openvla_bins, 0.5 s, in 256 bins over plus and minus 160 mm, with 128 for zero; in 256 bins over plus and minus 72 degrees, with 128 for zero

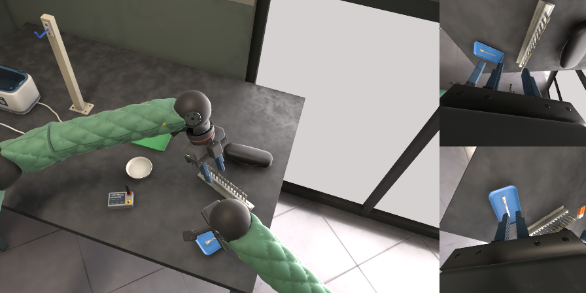R -11 221 982, -15 32 94, -53 -83 19, 14. L -14 70 1003, 24 76 60, 66 -58 48, 40. Camera 993, 5 -59 -80

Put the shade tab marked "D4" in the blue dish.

134 107 84 128 128 128 32 128 128 128 128 128 128 93
